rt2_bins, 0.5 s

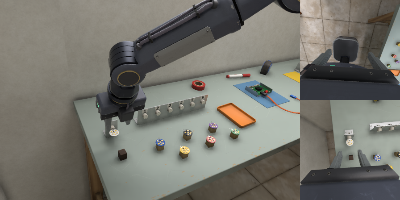R 529 -529 112, -4 -34 -94, -100 0 4, 46. L 374 -52 279, 0 0 -100, 0 -100 0, 110. Camera 693 -83 512, -42 -72 -56, -89 45 8

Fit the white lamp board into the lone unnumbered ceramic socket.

0 128 132 135 128 128 128 149 128 128 128 128 128 128 0
